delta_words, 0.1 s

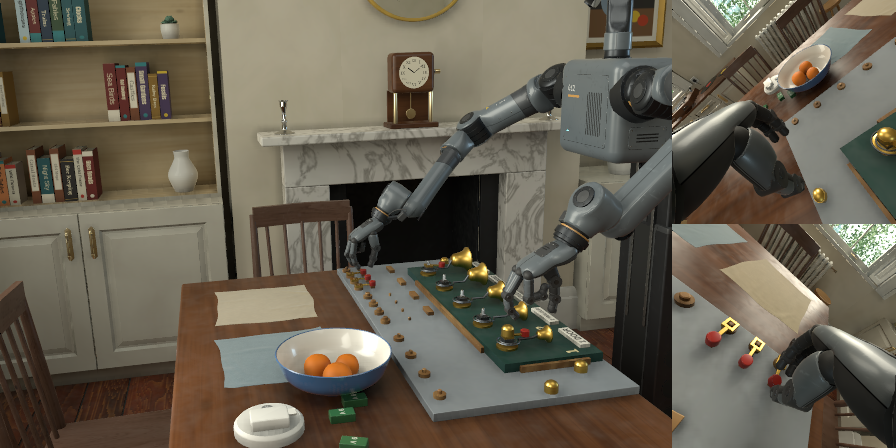R 64 596 1906, 1 100 0, -98 1 -20, 23, tips 17 27 124, 25 67 124, 6 66 124, -13 40 67. L 357 472 1196, 0 100 0, 98 0 18, 63, tips 17 -7 124, 27 -86 125, 6 -87 125, -13 -40 67. Base. Camera 654, -1 24 97, 100 3 0

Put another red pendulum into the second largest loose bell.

R down 12 open 1t500500500i500500500m500500500r500500500 L right 0 open 1t500500500i500500500m500499500r500500499 B500500500
